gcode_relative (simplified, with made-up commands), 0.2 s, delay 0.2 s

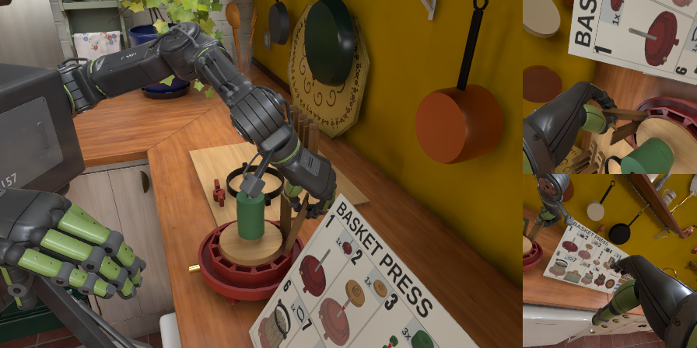R 478 -280 1223, 31 11 -94, 89 32 33, 96, tips 15 -12 123, 21 106 124, 4 106 125, -13 107 122, -28 104 102. L 617 98 1082, -21 38 -90, -98 -13 17, 7, tips 14 -36 124, 23 -58 125, 7 -59 125, -10 -43 56, -22 -42 51. Base. Camera 730 -478 1502, -28 81 -51, 95 32 -1

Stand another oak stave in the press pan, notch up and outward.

T2 G91 G1 X-6.0 Y-1.0 Z-1.1 A0.2 B-2.6 C0.0 S0.0
